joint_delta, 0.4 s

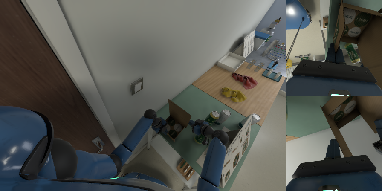R joints 13 -1 103 44 -73 -59, 553 -176 196, 58 54 -61, -68 73 -1, 0. L joints -20 5 96 28 -87 -103, 458 -37 139, 5 -53 -85, 81 -48 34, 6. Torso joints 816. Base. Camera 105 22 918, 62 19 -76, 29 -96 0

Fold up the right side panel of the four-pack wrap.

R508502497508498495501 L500501498499501500494 B500500500
